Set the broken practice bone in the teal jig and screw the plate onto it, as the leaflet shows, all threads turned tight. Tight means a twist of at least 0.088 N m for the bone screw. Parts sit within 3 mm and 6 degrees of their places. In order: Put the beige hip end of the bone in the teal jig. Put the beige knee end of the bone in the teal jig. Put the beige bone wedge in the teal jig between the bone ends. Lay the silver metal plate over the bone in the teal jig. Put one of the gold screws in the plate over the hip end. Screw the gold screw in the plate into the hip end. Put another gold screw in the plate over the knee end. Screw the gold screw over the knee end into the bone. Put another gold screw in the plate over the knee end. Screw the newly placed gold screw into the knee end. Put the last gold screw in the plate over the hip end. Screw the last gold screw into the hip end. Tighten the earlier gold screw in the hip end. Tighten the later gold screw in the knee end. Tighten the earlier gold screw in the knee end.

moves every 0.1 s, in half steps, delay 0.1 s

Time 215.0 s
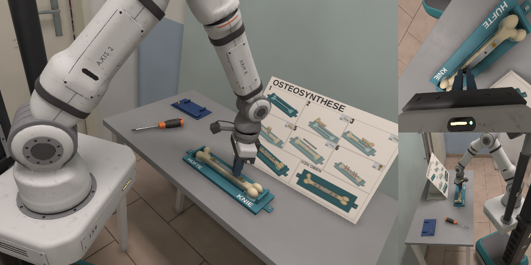C534 R543641404501600500491500600007e489509383

R496504504500500502500
R498504502500500500500
R500504500
R500502498500502500500
R500498498
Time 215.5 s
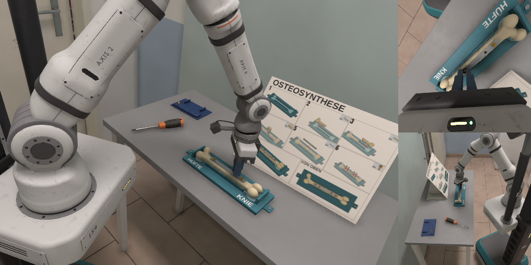C534 R543641404501600500492500600008e489510383

R500496498498502500500
R500500498
hold
R500504498
R500504498
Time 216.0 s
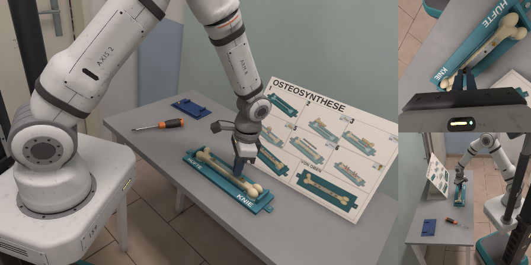C534 R544641404501600499493501600008e489510383

R498506500
hold
hold
hold
R500504500500502500500
hold
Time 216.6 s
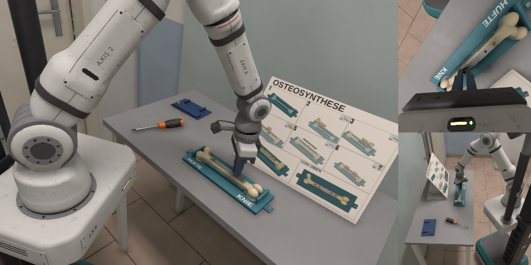C534 R544641404502600499493501600008e489510383

hold
hold
hold
R500504502
R502504504
hold
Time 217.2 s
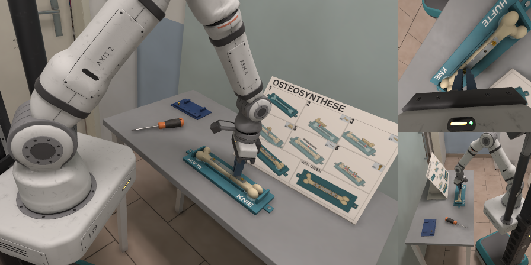C534 R544641404502600499494501600008e489510383

R502504502
R504502502
R506504503
R508504501
R508502499
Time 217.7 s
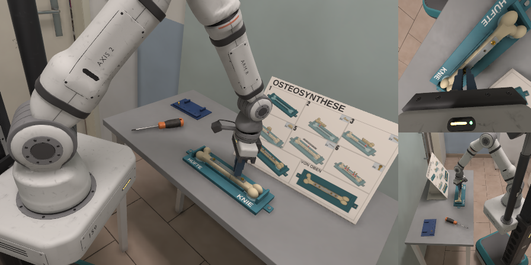C534 R544641404501600499494501600007e490510383

R508502497
hold
R504504498
hold
R502502496
R502502496500502500500
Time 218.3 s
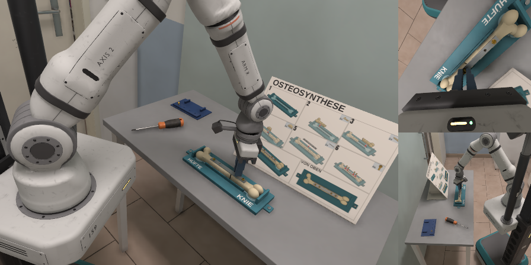C534 R545641404501600499494501600007e490510383

R504504498
R502504496500498500500
R502502496500494498500
R502502498
R504504498498500500500
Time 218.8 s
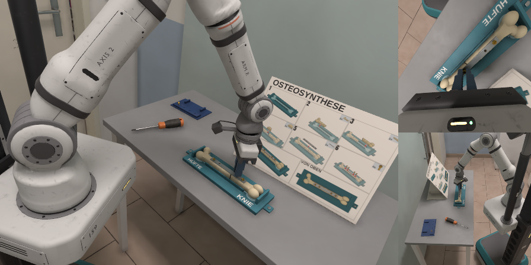C534 R544641404501600500493500600007e490510382

R502504498498504500500
R504502498500506498500
R504502500500500498500
R504504500498494500500
R504504498498494500500
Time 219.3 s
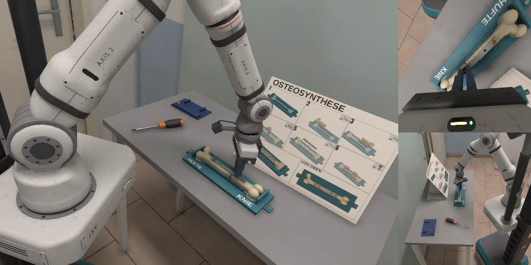C534 R544641404501600500494500600007e490510383

hold
R504502498500504498500
R504502498500506498500
R504502496
R504504496500496500500
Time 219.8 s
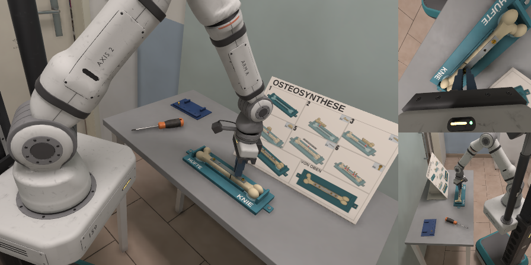C534 R544641404501600500496500600007e490510383

R504504496498492500500
R502502496
R502502498
R500504500500500498500
R500504502
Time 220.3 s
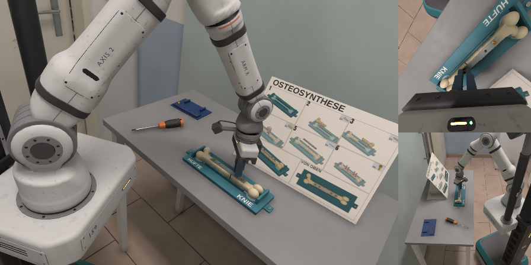C534 R544641404501600500493500600007e490510383

R500502502500502500500
R498502504
R498504502500502500500
R500504502500502500500
R500504500500504500500
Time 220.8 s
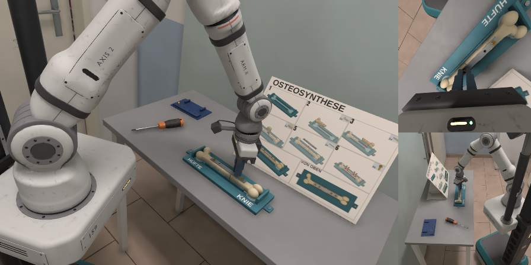C534 R544641404502600499494501600007e489510383

R500502498500508500500
R498504498500508500500
R500504500500502500500
R498504500500496500500
R498502500500492500500
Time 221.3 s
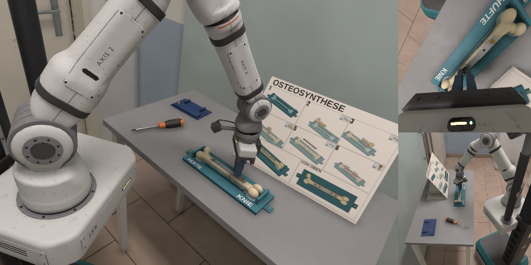C534 R544641404502600500497500600007e489510383

R498504502500496500500
R500504504500504502500
R500504502500508502500
R502504502
R502502502500498500500
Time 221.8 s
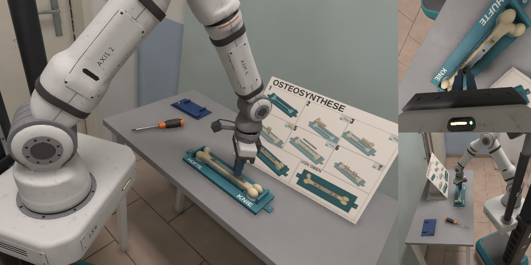C534 R544641404501600499499501600007e490510383

R504502500500492500500
hold
R506504499500502498500
R506504499500508498500
R506504497
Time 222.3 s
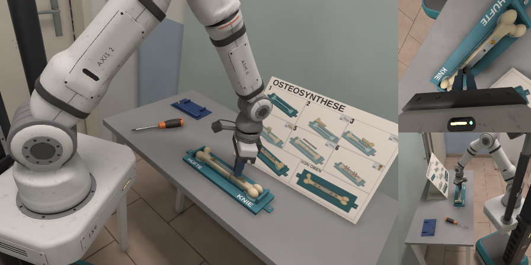C534 R544641404501600499497501600007e490510383

R504502498500498498500
R504502498500494498500
R502502498500494500500
R500504498500500500500
R498504498500506500500
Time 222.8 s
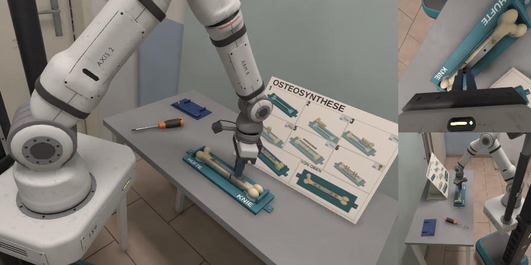C534 R544641404501600500496500600007e490510383

hold
R498502500
R496502500498496500500
R494504501498492500500
R496504502500496500500
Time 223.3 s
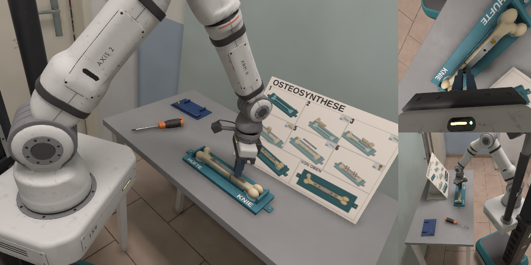C534 R544641404502600499496501600007e489510383

R496504504500504500500
R498504504500508502500
hold
R502504502500498500500
R502502502500492500500
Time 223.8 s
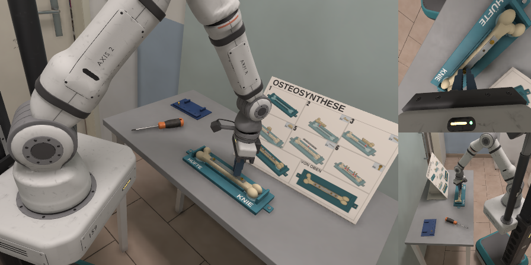C534 R544641404501600499498501600007e489510383

R504502502
hold
hold
R502504502502552498500
R502504502504602500500
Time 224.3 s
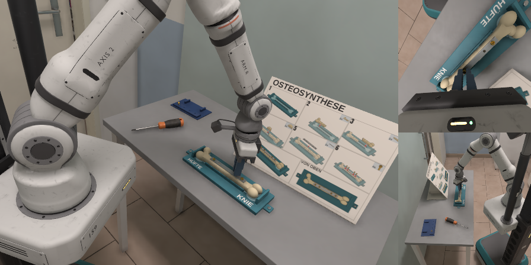C534 R544641404501600499498501600007e490510383

R502504502504622500500
R502504504502622500500
R502504504502622498500
R504504504502622500500
R504504504502622500500
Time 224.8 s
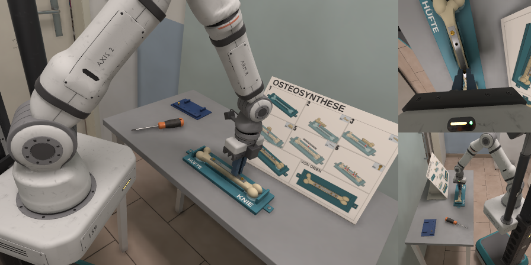C534 R544641404501600500587499549007e490510383

R504504504502622500500
R504504504500622498500
R504504504500622500500
R504504504502622500500
R504504504502622498500
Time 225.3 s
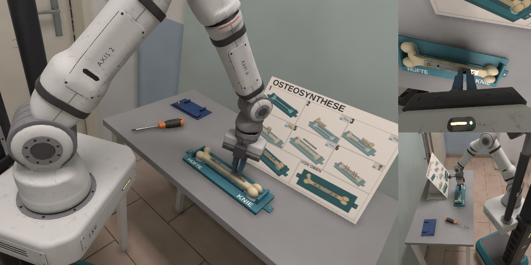C534 R544641405500600500577500436007e490510383

R504504502502622498500
R504504502502622500500
R504504502502622500500
R504504500502622500500
R504504500502622500500
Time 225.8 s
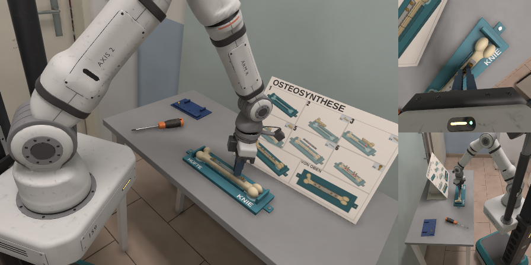C534 R544641405501600500490500400007e490510383

R504504500502622500500
R504504500502622500500
R504504500500622498500
R504504500500622498500
R504504500500622500500
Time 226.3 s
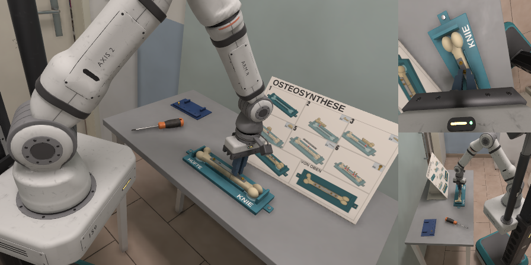C534 R544641405500600500404500473007e490510383

R502504500502622500500
R502504500502622498500
R502504500500622498500
R502504502500614500510
R502504502500574502505
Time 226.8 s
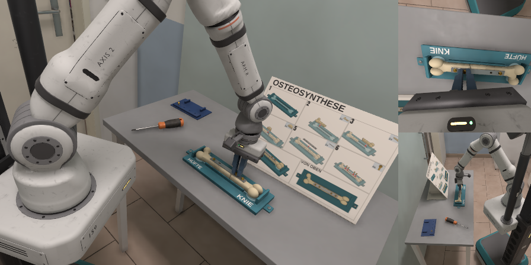C534 R544642404501600500430500571007e490510383

R500504502502530500500
hold
hold
hold
hold
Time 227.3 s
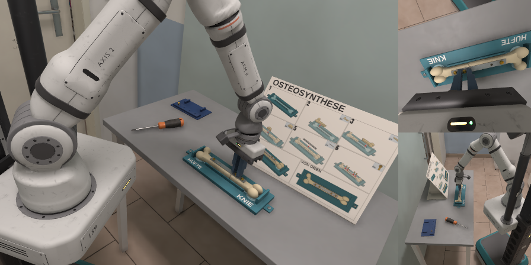C534 R544642405501600501440500580012e490510383

hold
R500498500
hold
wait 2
R500498500498450500500
R500496500498400502500
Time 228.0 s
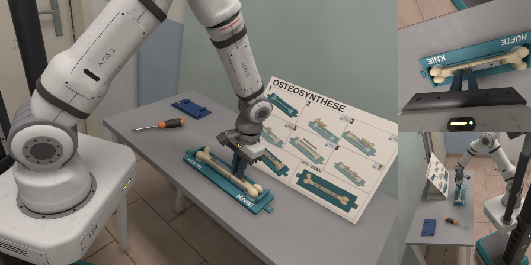C534 R544642405501600501440500580012e490511383

R500496500498380502500
R500498500500378500500
R500498500502378500500
R500498500500378500500
R500500500500378500500
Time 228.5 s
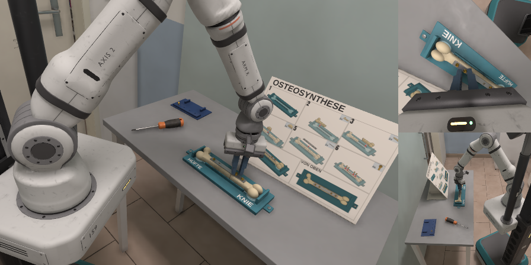C534 R544641405500600500402500481012e490510383

R500500500500378500500
R500500500500378500500
R500498500500376500500
R500500500500376500500
R500500500500378500500
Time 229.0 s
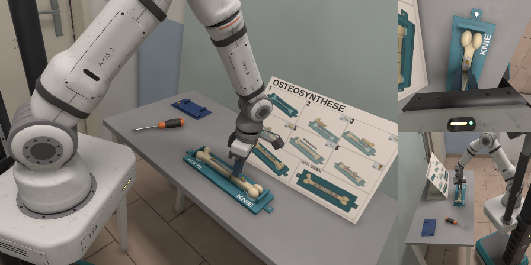C534 R544641405500600500463500407012e490510383

R500500500500378500500
R500498500500378500500
R498498500500378500500
R498500500500378500500
R500500500500378500500
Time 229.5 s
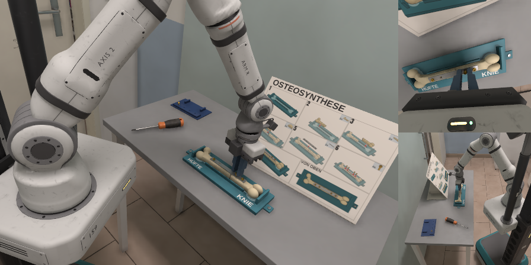C534 R544641405500600500566500425012e490510383

R500500500500378500500
R500500500500378500500
R500500500500378500500
R500498502500376500500
R500498500500376500500
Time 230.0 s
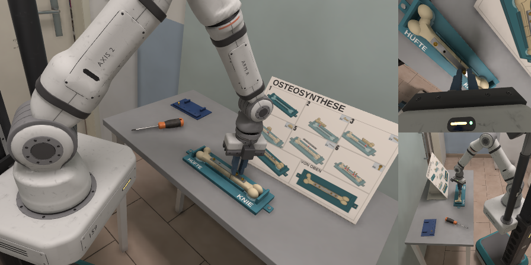C534 R544641405500600500593500536012e490510383

R500500500500378500500
R500502500500378500500
R500502500500378500500
R500502500500386500488
R500502500500426500500
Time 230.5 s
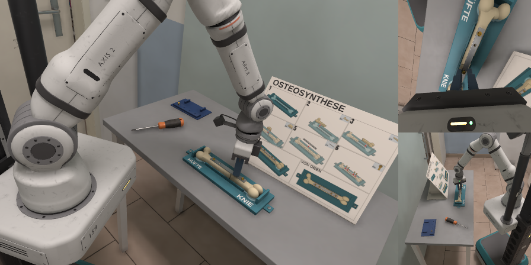C534 R544641405500600500510500600012e490511383

hold
hold
hold
hold
R500502500502548498500
R498502500500598498500
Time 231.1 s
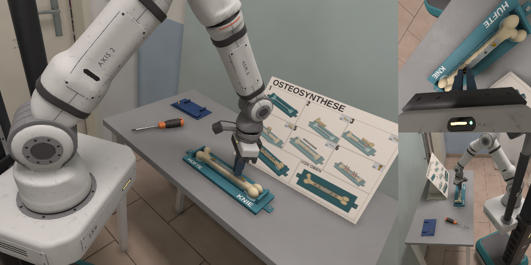C534 R544641405500600500491500600007e490510383

R498502502500620500500
R500502502500622502500
R500502500502624500500
R500502500500624500500
R502502502500624500500
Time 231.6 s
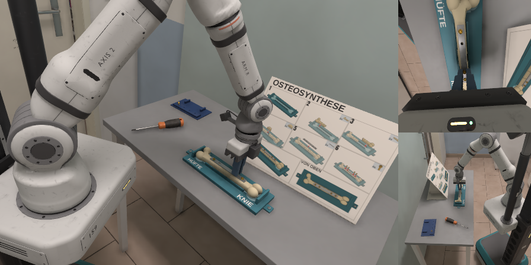C534 R544642405500600500577500564007e490510383

R502502502500622500500
R502502502500622500500
R500502502500622500500
R500502500500622500500
R500502500500622498500
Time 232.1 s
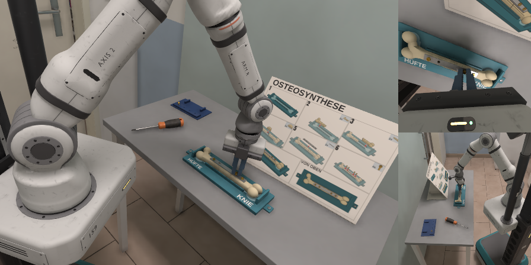C534 R544642405500600500592500460007e490511383

R500502502502624500500
R500502502502624500500
R500502502502622500500
R500502502500622500500
R500502502500622500500
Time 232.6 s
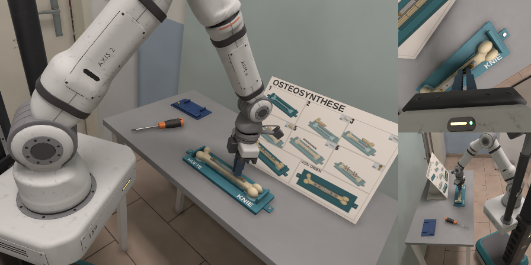C534 R544642405501600500505500400007e490510383

R500502502502622500500
R502502502502622500500
R502502502502624500500
R502502502500624498500
R502502502500622498500
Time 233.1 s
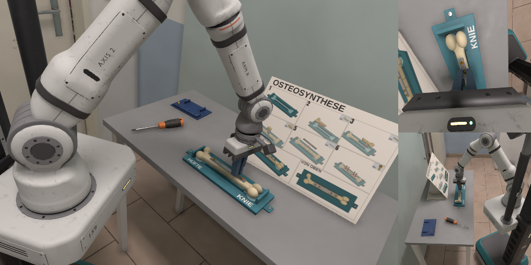C534 R544642404500600500408500461007e490511383

R502502502500622498500
R502502502502622500500
R502502502502622498500
R502502502500614498510
R502502502500574500505
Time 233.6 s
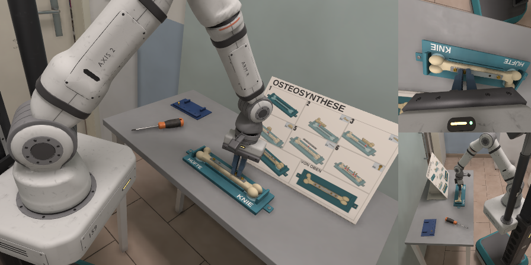C534 R544642405500600500417500556007e490511383

hold
hold
hold
R498498500
hold
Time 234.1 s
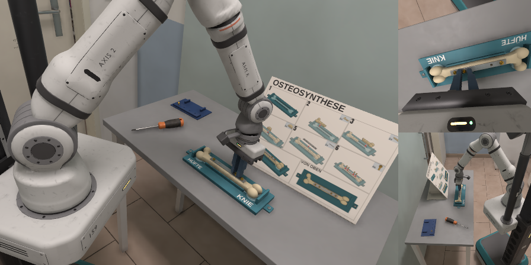C534 R544642405500600500439500579012e490511383

hold
hold
R500498500500452500500
R500496500500402500500
R500496500500380500500
R500498500500378500500
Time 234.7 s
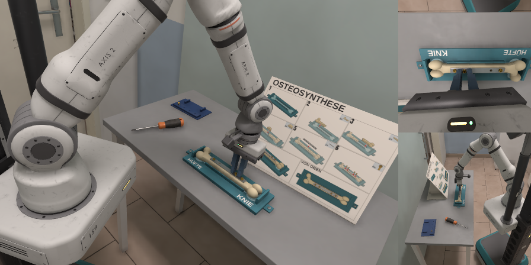C534 R544642405500600500416500555012e490511383

R500498500500378500500
R500500500500378500500
R500500500500378500500
R500500500500378500500
R500498500500378500500
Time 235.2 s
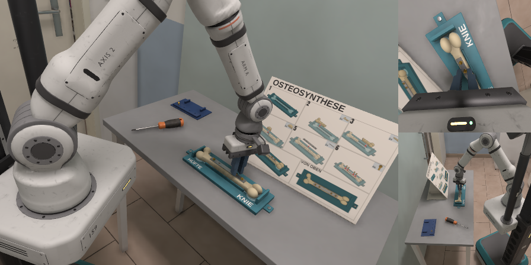C534 R544642405500600500413500450012e490510383

R500498500500378500500
R500500500500376500500
R500500500500376500500
R500500500500378500500
R500500500500378500500
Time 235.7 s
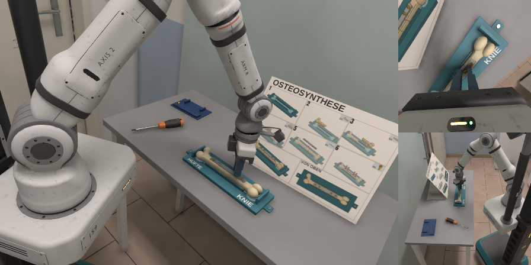C534 R544641405501600500518500402012e490510383

R500500500500378500500
R500500500500378500500
R500500500500378500500
R498500500500378500500
R500500500500378500500
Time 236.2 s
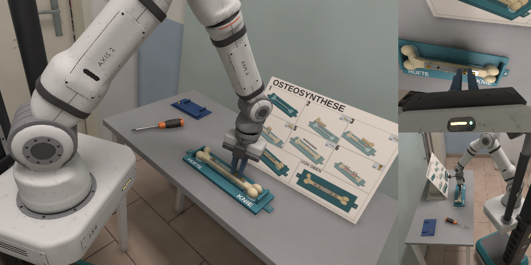C534 R544642405500600501596500471012e490510383

R500498500500378500500
R500498500500376500500
R500500500500376500500
R500500500500378498500
R500502500500378498500
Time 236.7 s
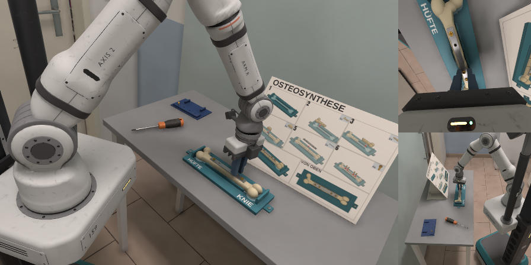C534 R544641405500600500576500565012e490510383

R500502500500378500500
R500504500500386500488
R500502500500426500500
hold
R500500500500496500500
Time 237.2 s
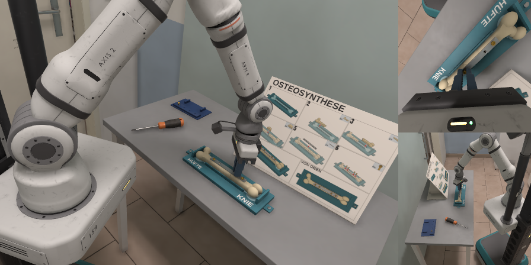C534 R544642405500600500489500599008e490511383

hold
hold
R498500500500550500500
R498500500500598500500
R498500500500620500500
R500500502500622500500
